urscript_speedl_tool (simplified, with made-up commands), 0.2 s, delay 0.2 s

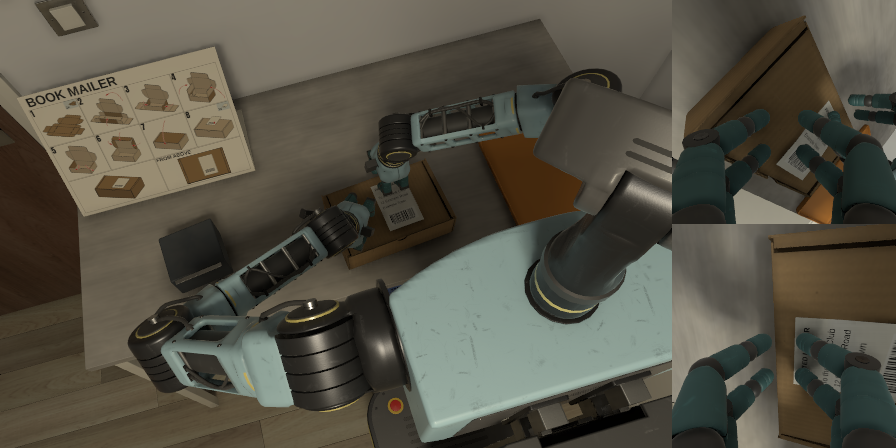R 21 1006 602, -8 97 24, 33 26 -91, 20, tips 18 -18 131, 19 18 131, -19 18 131, -19 -18 131. L -38 989 488, 18 84 51, 30 -54 79, 24, tips 18 20 131, 19 -20 131, -19 -20 131, -19 20 131. Base. Camera 1977, -8 90 44, 100 9 0

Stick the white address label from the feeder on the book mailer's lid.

right: speedl(in_tool([0.003, 0.059, -0.020, 0.00, 0.00, 0.00]), a=5)
right: rq_move(199)
right: set_thumb([0.000, 0.000, 0.000])
right: set_index([0.000, -0.006, -0.001])
right: set_middle([0.000, 0.000, 0.000])
right: set_ring([0.000, 0.000, 0.000])
left: speedl(in_tool([0.003, 0.002, 0.008, 0.00, 0.00, 0.00]), a=5)
left: rq_move(200)
left: set_thumb([0.000, 0.000, 0.000])
left: set_index([0.000, 0.000, 0.000])
left: set_middle([0.000, 0.000, 0.000])
left: set_ring([0.000, 0.000, 0.000])
set_base([0.000, 0.000, 0.00])
